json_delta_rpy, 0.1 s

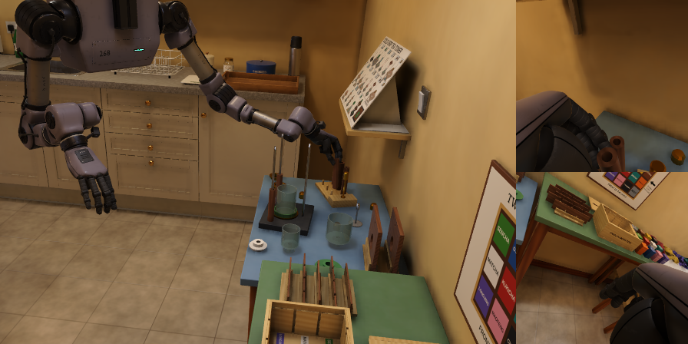R 346 -284 250, 2 -5 -100, 100 2 2, 96, tips 15 -12 123, 26 105 124, 5 106 125, -16 106 122, -40 102 103. L 528 610 162, 48 -2 -88, -6 -100 -1, 13, tips 15 -32 124, 22 -63 125, 5 -58 125, -11 -40 60, -27 -38 55. Base. Camera 1297 -800 792, -58 71 -40, 76 65 5

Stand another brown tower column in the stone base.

{"left": {"position": {"x": 0.1, "y": -0.1, "z": 0.5}, "grip": 0.00, "thumb": {"thumb_x": -0.2, "thumb_y": -1.0, "thumb_z": -0.2}, "ring": {"ring_x": 0.0, "ring_y": -0.5, "ring_z": -1.3}, "little": {"little_x": 0.0, "little_y": -1.0, "little_z": -1.3}}}
